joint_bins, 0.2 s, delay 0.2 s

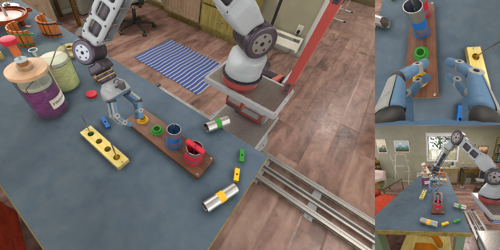R joints 34 44 100 36 65 -56, 770 -163 75, 1 63 -78, 100 -3 0, 31, tips 18 -23 146, 18 23 147, -18 23 147, -18 -23 147. Torso joints 391. Camera 1034 262 623, -52 -37 -77, -64 77 6

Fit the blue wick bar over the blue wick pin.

120 128 123 88 100 176 45 128 129 128 128 128 128 128 128 128 128 128 128 128
